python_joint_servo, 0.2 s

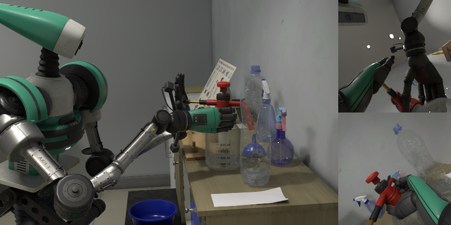R joints 55 16 -53 106 4 -40 120, 572 153 1038, 25 96 -14, 97 -24 8, 50, tips 16 18 124, 21 83 126, 4 82 126, -12 82 121, -27 84 109. L joints 12 4 6 119 129 -47 -150, 519 137 1083, 88 -30 36, 47 56 -68, 30, tips 55 -104 74, 27 -143 97, 4 -153 102, -18 -145 97, -40 -123 85. Torso joints 193. Base. Camera 806 -1167 1331, -29 94 -21, 96 28 -5
right.servo_j([0.967, 0.272, -0.925, 1.851, 0.078, -0.702, 2.101])
right.gripper.move(0.050)
right.move_thumb(0.016, 0.018, 0.124)
right.move_index(0.021, 0.083, 0.126)
right.move_middle(0.004, 0.082, 0.126)
right.move_ring(-0.012, 0.082, 0.121)
right.move_little(-0.027, 0.084, 0.109)
left.servo_j([0.202, 0.073, 0.103, 2.068, 2.254, -0.825, -2.624])
left.gripper.move(0.030)
left.move_thumb(0.055, -0.104, 0.074)
left.move_index(0.027, -0.143, 0.097)
left.move_middle(0.004, -0.153, 0.102)
left.move_ring(-0.018, -0.145, 0.097)
left.move_little(-0.040, -0.123, 0.085)
torso.move(0.193)
base.move(0.000, 0.000, 0.000)

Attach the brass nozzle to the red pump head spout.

right.servo_j([0.972, 0.271, -0.926, 1.841, 0.092, -0.690, 2.097])
right.gripper.move(0.035)
right.move_thumb(0.017, 0.047, 0.116)
right.move_index(0.021, 0.059, 0.122)
right.move_middle(0.005, 0.067, 0.123)
right.move_ring(-0.012, 0.078, 0.121)
right.move_little(-0.027, 0.082, 0.109)
left.servo_j([0.197, 0.071, 0.106, 2.067, 2.261, -0.839, -2.628])
left.move_ring(-0.017, -0.145, 0.097)
